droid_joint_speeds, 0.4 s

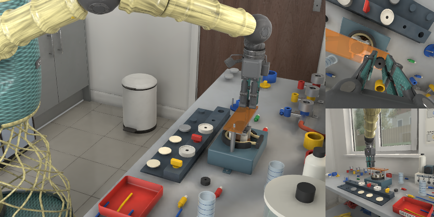R joints 121 23 38 69 -47 -70 -136, 932 -232 161, 0 0 -100, 32 95 0, 24. Torso joints 554. Camera 680 -1482 747, -1 90 -45, 100 2 1

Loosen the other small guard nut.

[0.02, -0.02, -0.05, 0.00, 0.05, 0.02, 0.23, 0.67, 0.000]
